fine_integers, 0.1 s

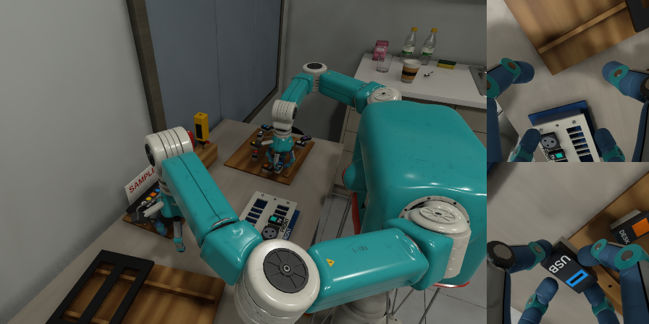R 360 -217 98, 0 -1 -100, -21 -98 1, 41, tips 0 -26 123, 20 0 121, 0 28 123, -21 0 121. L 518 275 246, 0 0 -100, 96 26 0, 76, tips 0 45 123, 44 0 123, 0 -45 123, -44 0 123. Base. Camera 291 684 757, 18 -79 -59, -98 -22 0
36007,-21687,9751,31175,-3356,55,4097,0,-2592,12340,1985,0,12088,0,2845,12350,-2121,0,12129,51763,27466,24635,-19046,-24973,72,7629,0,4488,12318,4414,0,12309,0,-4480,12309,-4434,0,12318,0,0,0

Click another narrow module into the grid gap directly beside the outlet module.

35696,-16450,10015,31329,1426,54,2645,0,-2064,12113,1991,0,12115,0,1965,12061,-2089,0,12116,51746,27486,24622,-19043,-24973,83,7645,0,4417,12298,4443,0,12311,0,-4513,12311,-4463,0,12320,17,0,0
